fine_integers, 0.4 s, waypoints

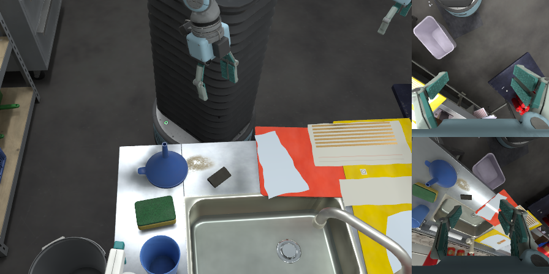R 364 -422 1029, 24 1 -97, 9 100 3, 76. L 551 213 937, 0 0 -100, 0 100 0, 120. Camera 734 -935 1714, -35 46 -82, 76 65 4
36403,-42211,102918,1318,28976,294,7643,55125,21280,93708,-7,31398,-27,11999

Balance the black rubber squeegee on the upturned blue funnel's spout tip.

45283,-49993,95490,2276,26580,119,7643,55177,21250,92924,-5,31412,-9,12000
